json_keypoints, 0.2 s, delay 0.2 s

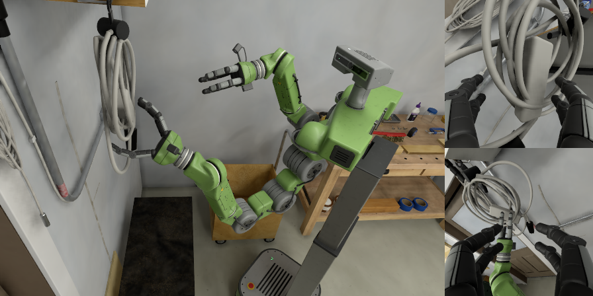R 371 419 1088, 44 89 -16, 68 -44 -58, 56, tips 18 -36 146, 18 36 146, -18 36 146, -18 -36 146. L 411 677 1043, 77 43 47, 10 -81 57, 120, tips 18 68 147, 18 -68 147, -18 -68 147, -18 68 147. Camera -133 1028 1499, 44 -63 -64, -77 -63 9
{"right": {"points": [318.4, 312.3, 1107.0, 344.6, 435.3, 1110.4, 396.5, 402.1, 1066.2], "thumb": [18.2, -35.7, 146.5], "index": [18.4, 36.1, 146.3], "middle": [-18.4, 36.1, 146.3], "ring": [-18.4, -36.2, 146.4]}, "left": {"points": [318.9, 626.0, 985.9, 418.2, 620.5, 1082.8, 404.5, 734.1, 1002.6], "thumb": [18.2, 68.2, 147.0], "index": [18.4, -67.6, 146.6], "middle": [-18.4, -67.7, 146.5], "ring": [-18.4, 67.7, 147.0]}}

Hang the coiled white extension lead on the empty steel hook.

{"right": {"points": [317.7, 312.0, 1107.1, 343.9, 435.1, 1110.6, 396.0, 401.8, 1066.3], "thumb": [18.2, -36.0, 146.9], "index": [18.4, 36.5, 146.3], "middle": [-18.4, 35.8, 146.3], "ring": [-18.4, -36.1, 146.4]}, "left": {"points": [271.3, 600.9, 951.8, 370.6, 595.4, 1048.6, 356.9, 708.9, 968.6], "index": [18.4, -67.9, 146.8], "middle": [-18.4, -67.8, 146.4], "ring": [-18.4, 68.1, 146.9]}}
